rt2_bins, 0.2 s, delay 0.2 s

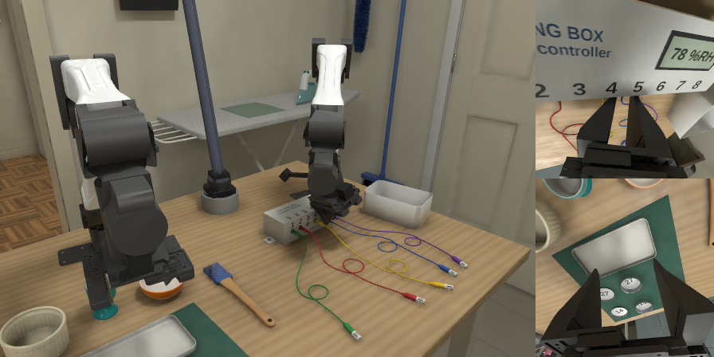R 397 -295 117, -2 5 -100, 3 100 4, 75. L 243 175 35, 6 32 -95, -19 94 30, 18. Camera 912 -368 494, -80 45 -39, 49 87 0

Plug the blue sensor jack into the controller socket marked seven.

0 128 128 128 128 128 128 0 128 129 126 128 128 128 195
